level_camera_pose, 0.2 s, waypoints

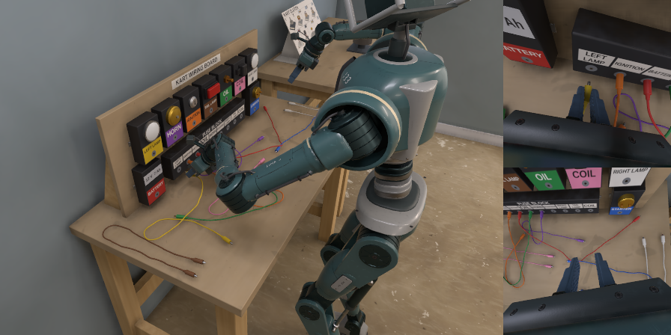R 154 605 1417, -50 86 13, 25 0 97, 28. L -216 814 1084, -59 75 31, 48 1 88, 11. Base. Camera 882, 0 59 81, 100 1 0
R539651604450586513525500597028 L446703521441575531548501588011 B500500500

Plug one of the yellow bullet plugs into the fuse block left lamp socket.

L445703522441574531548501588000
